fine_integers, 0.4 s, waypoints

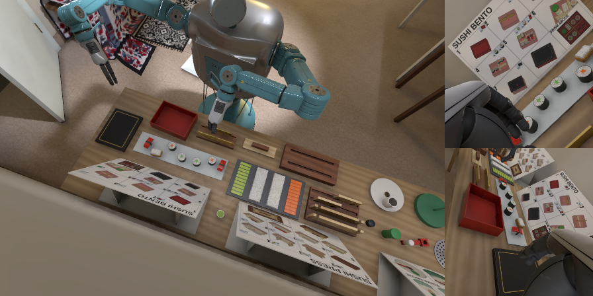R 437 -422 176, 0 0 -100, 59 81 0, 96, tips 15 -12 123, 21 106 124, 4 106 125. L 467 83 150, 0 0 -100, -100 -6 0, 21, tips 15 -28 124, 21 -64 126, 4 -65 125. Base. Camera 879 235 969, -37 -9 -92, -39 92 7
43653,-42162,17642,9738,29857,66,9600,1504,-1201,12308,2122,10563,12425,404,10632,12533,46681,8322,15015,-22818,21592,-10,2122,1542,-2799,12445,2100,-6378,12557,423,-6466,12545,0,0,0

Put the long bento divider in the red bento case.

45254,-42086,13833,5573,30927,112,9600,1500,-1198,12309,2123,10560,12426,403,10630,12534,46874,10825,8426,-22975,21436,-9,0,1694,-4955,11709,2003,-4858,12006,423,-5674,12245,3,1,0
